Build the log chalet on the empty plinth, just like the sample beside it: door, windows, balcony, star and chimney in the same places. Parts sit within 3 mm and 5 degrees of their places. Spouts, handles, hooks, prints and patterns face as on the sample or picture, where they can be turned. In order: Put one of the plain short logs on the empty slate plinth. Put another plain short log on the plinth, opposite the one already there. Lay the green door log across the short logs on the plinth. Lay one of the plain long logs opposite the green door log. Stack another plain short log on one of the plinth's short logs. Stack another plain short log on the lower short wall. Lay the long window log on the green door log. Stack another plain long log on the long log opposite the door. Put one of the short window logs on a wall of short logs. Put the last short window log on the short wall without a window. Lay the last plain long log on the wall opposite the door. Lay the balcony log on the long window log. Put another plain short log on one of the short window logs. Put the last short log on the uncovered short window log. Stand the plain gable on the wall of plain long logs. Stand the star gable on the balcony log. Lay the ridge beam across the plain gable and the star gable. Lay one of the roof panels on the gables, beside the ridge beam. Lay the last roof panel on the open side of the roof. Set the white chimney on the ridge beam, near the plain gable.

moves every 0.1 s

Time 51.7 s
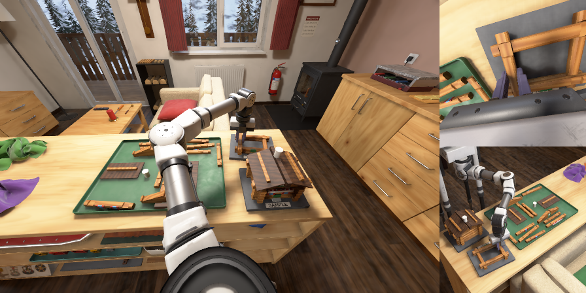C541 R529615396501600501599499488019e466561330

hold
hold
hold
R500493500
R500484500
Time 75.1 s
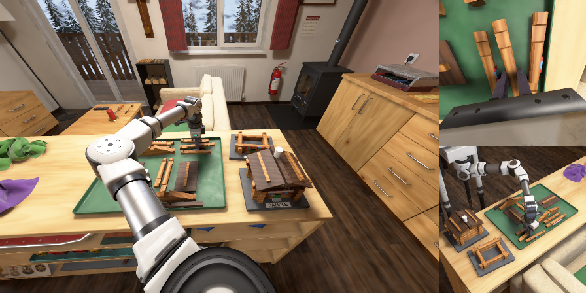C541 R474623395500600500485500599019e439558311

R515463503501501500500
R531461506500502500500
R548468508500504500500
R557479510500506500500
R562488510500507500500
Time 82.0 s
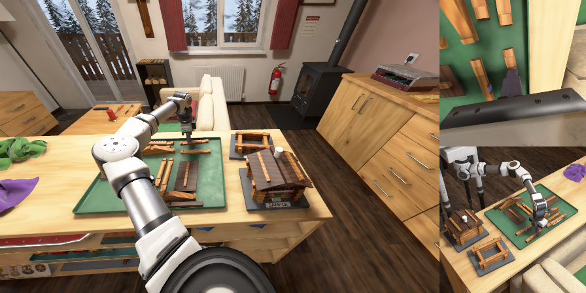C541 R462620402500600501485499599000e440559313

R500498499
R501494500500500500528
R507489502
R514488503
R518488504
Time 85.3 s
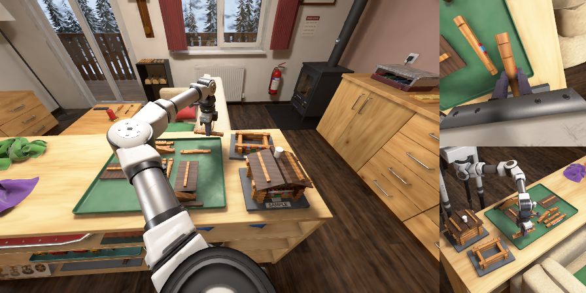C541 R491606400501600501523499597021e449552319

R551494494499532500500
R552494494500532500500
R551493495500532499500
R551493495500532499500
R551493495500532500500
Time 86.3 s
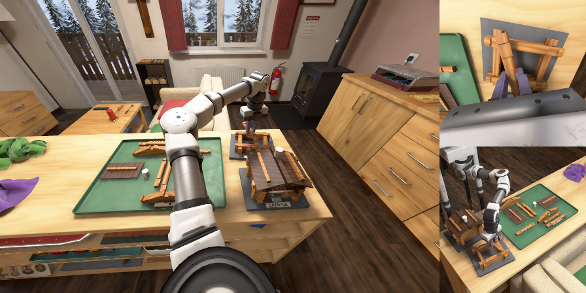C541 R543599394501600500598499521021e475551331

R552500494500530500500
R551507494500526500500
R538515496500517500500
R523519498500508500500
R509514499
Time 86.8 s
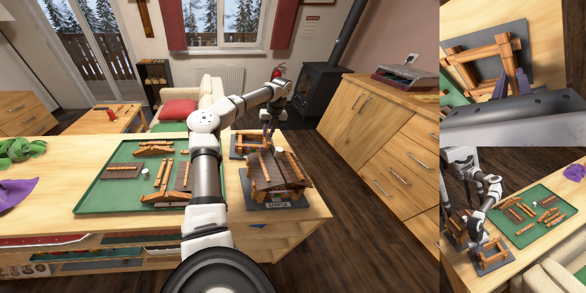C541 R561605392501600500599499489021e490554335

R503506500
hold
hold
R500504500
R500507499
R500510499
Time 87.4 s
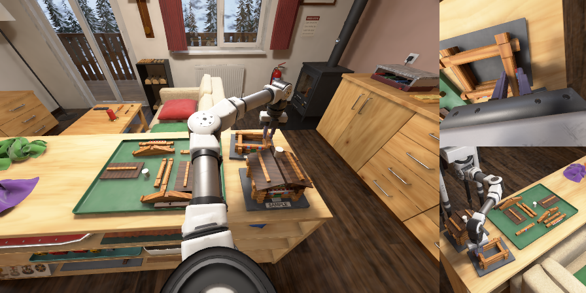C541 R562607392501600500599499489021e491556335

R500509500
R500508500
R500506500
hold
hold
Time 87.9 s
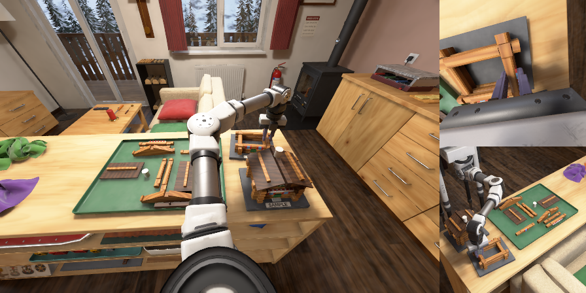C541 R562610392501600500599499490021e490557336

R500501500500500500514
hold
hold
hold
hold
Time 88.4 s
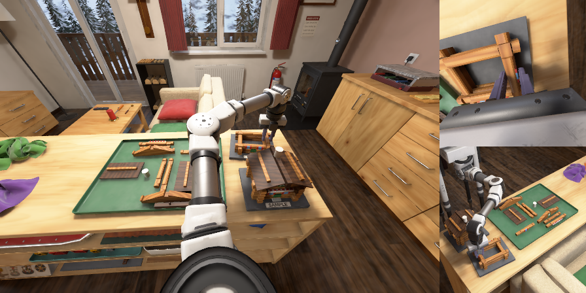C541 R562610392501600501599499490026e490557335

hold
R500498500
R500488500
R497476500500501500500
R482468499500504500500
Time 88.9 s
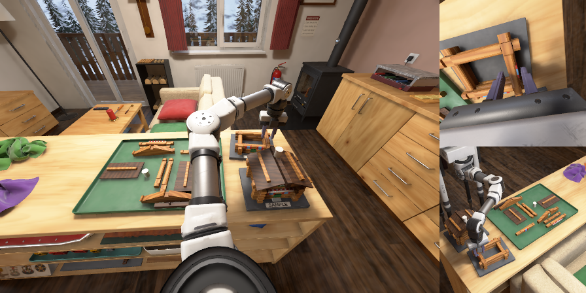C541 R561604392501600501599499488035e490555335

R463470497500508500500
R447483495500517500500e453496489
R440497494499526500500
R437508494499531500500
R437510494499533500500
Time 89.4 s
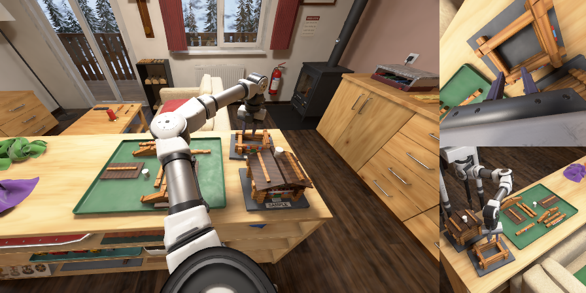C541 R534600390501600501588499453035e469553330

R438510494500533500500
R438510494500533500500
R437510494500533501500
R437510494499533501500
R438510494499533501500
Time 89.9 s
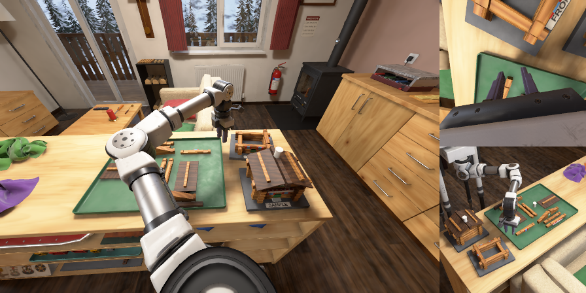C541 R505604387501600501553500415035e447558318

R438511494499533500500
R439512494500532500500
R442514494500529500500
R455515496500520500500
R470515497499510500500
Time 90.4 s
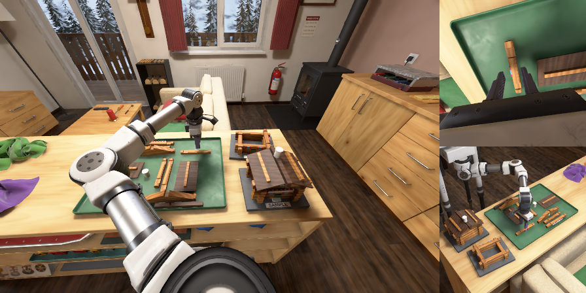C541 R476611385501600501507501400035e432563306

R486510499
R495504499500501501500
hold
R500500500
hold
hold
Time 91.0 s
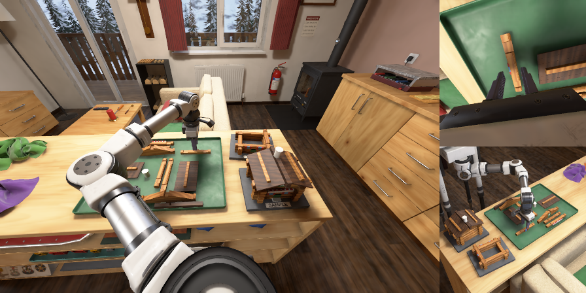C541 R473613385500600501503501400035e431565304

R499507500
R498515500500500499500
R498520500
R500518500
R501515500e500510501
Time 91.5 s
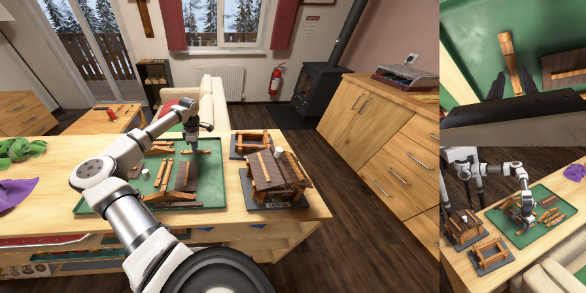C541 R472620385501600501503501400035e430568304

R500513500500500500478e500510501
R500510500
hold
hold
R500500500
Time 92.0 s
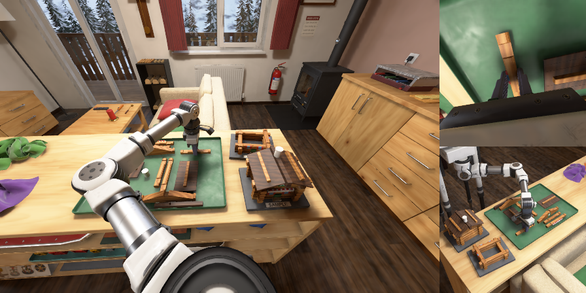C541 R472623385501600501504501400021e430570304

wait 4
R504489501
R510477502500497500500
R523471505500487500500
R535474508500477500500
R542479509500470500500
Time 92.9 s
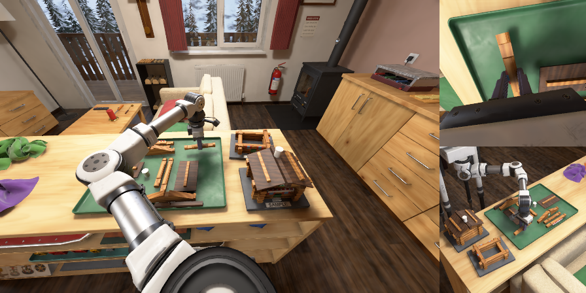C541 R480614386501600501519500402021e434565308

R542482509500467501500
R541484508500466500500
R541485509500466500500
R541486509500466500500
R541486509500465500500
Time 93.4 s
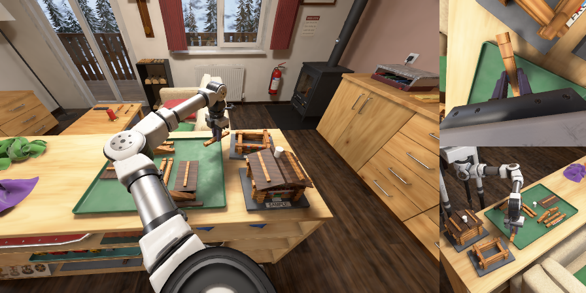C541 R501606390501600500570500428021e447559318

R541487509500465500500
R541488509501466500500
R543491509501467500500
R543496509501469500500
R535507507500478500500
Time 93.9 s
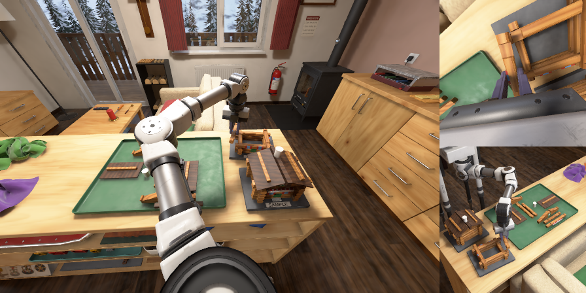C541 R523601395501600501598499478021e462554327

R524516505500488500500
R511514503
hold
hold
R500499500500500500500
R500500500
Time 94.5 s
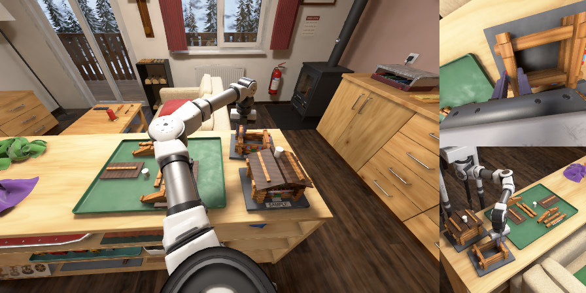C541 R529605396501600500599499489021e467556329

R500502500
R499506499
R499509500
R500510500
R500509500
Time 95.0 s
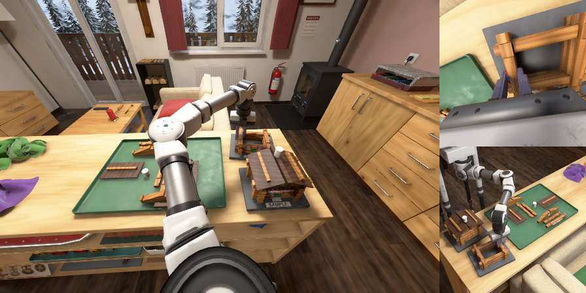C541 R529608396501600500599499489021e467557329

R500507499
R500504499
hold
R500501500
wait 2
R500501500499499500514
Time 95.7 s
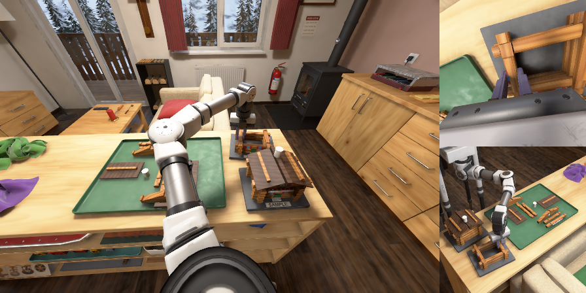C541 R529610396501600501599499489021e466558330

hold
hold
hold
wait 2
R500493500
R499481500
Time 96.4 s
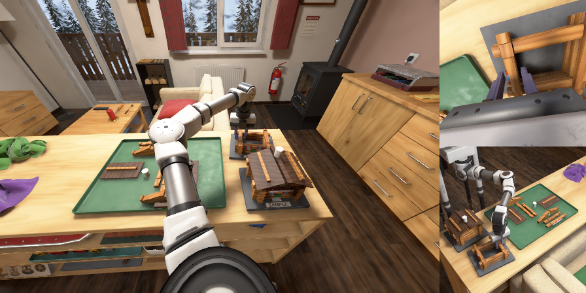C541 R529609396501600500599499490035e467558330

R488474493
R468477482
R451487473500498500465e452495474
R444497468500497500500
R444504467500497500500
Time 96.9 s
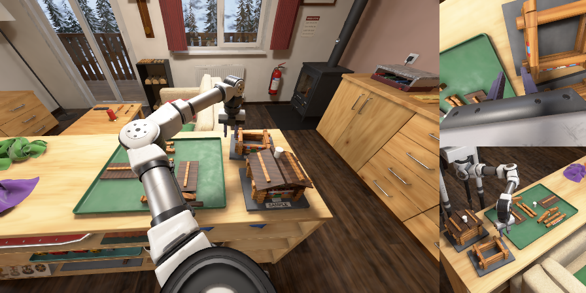C541 R515601388501600500600499491034e451554320

R444507467499497500500
R443507467499496500500
R443508467499496500500
R443508466500497500500
R444507467500497500500
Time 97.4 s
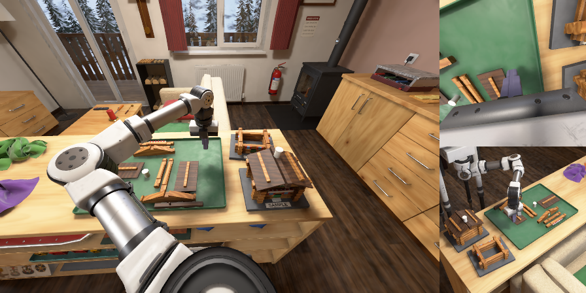C541 R484605371501600501600499497000e428556299

R444507467499497500500e469510451
R444507468499496500500
R445509468499496500500
R445510468500497500500
R453512472500498500500
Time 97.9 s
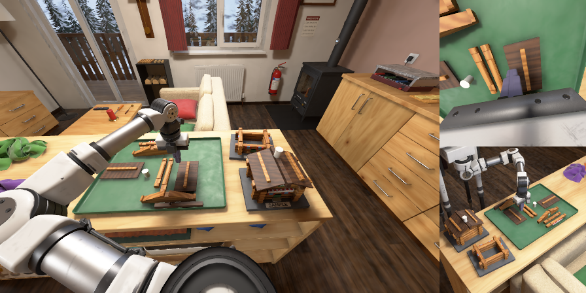C541 R456609355501600501600499503000e415560274

R465514480
R481512488
R492507495
R498502499
hold
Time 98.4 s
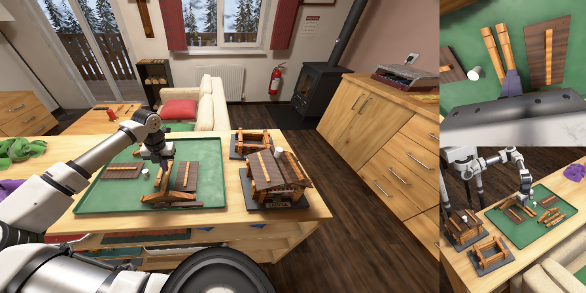C541 R446613349501600501600499504000e412563264

hold
R500502494
R500505488
R499506484
R500506486
R500506488
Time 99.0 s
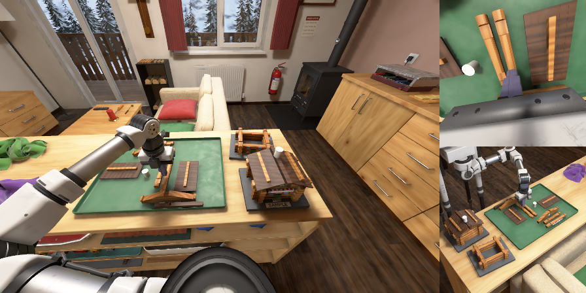C541 R445615344500600501600500504000e411564260

R500507490
R499509493
R500511497500499500500
R500509500
R501505501
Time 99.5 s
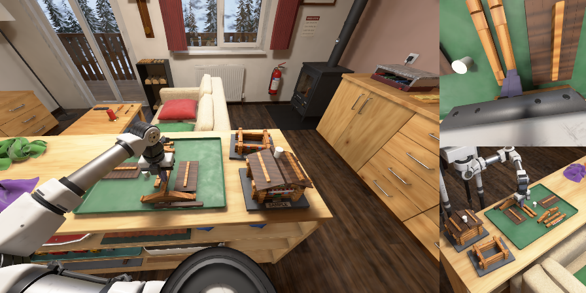C541 R445620341500600501600500505000e411566257

R502501501500498500500
R505501501500495500500
R507501500500494500500
R507501500500494500500
R504501500500496500500
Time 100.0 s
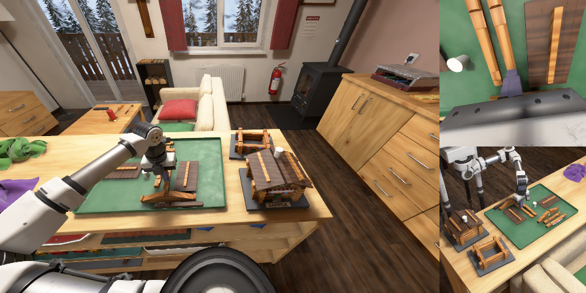C541 R447620341500600501599500512000e411566258

hold
R500497500
R500493501500500500526
R499491507
R498491512
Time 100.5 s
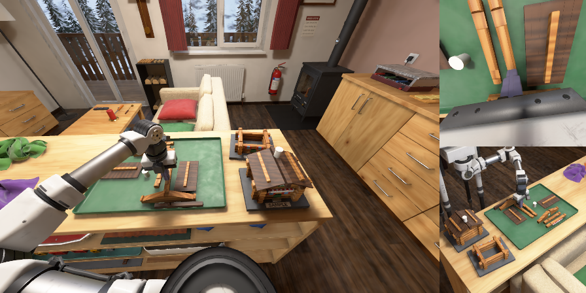C541 R448618342500600501599500514000e411565259

R497492515
R497492515
R498492513500501500500
R498493510
R499495506
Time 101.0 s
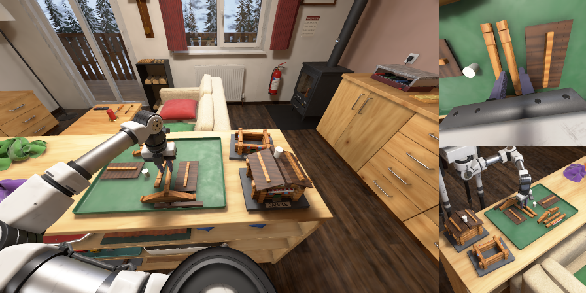C541 R447614349500600501599500513026e412562265

hold
hold
hold
R500508500
R500516500
R500520500e498515499
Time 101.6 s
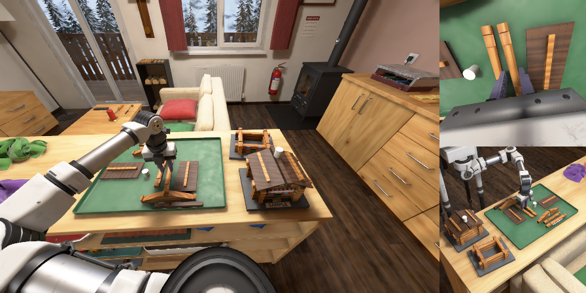C541 R447616350500600501599500513026e412564265

R500519500e498513498
R500516499
R500513500500500500485
R500509500
R500505500
